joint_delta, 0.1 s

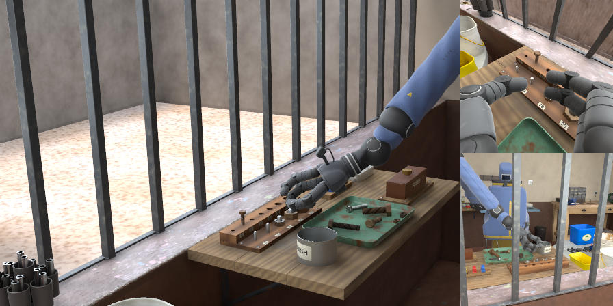R joints 130 6 -140 115 9 -25 -140, 763 270 90, 48 74 -47, 84 -54 3, 27, tips 0 -26 159, 15 24 160, -15 24 160. Torso joints 511. Base. Camera -480 1351 684, 78 -57 -27, -60 -80 -4

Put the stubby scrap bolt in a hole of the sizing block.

R530558544491368737468500t500500500i500500500m500500500 T499 B500500500
